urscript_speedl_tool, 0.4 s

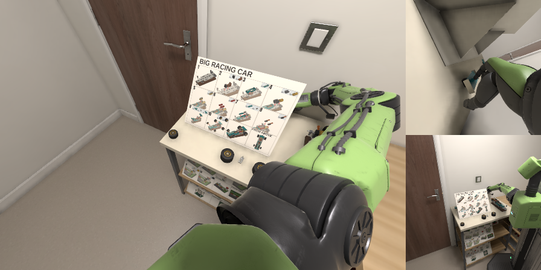R 393 518 558, -13 89 44, -98 -18 6, 41, tips 15 9 124, 14 86 125, 6 43 74, -10 40 66. Base. Head -38 52. Camera 557, 0 79 61, 100 0 0

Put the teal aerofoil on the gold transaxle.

speedl(in_tool([-0.003, 0.001, -0.006, 0.00, 0.00, 0.00]), a=5)
rq_move(150)
set_thumb([0.000, 0.000, 0.000])
set_index([0.001, -0.003, 0.000])
set_middle([0.000, 0.000, 0.000])
set_ring([0.000, 0.000, 0.000])
set_base([0.000, 0.000, 0.000])
set_head([0.00, 0.00])
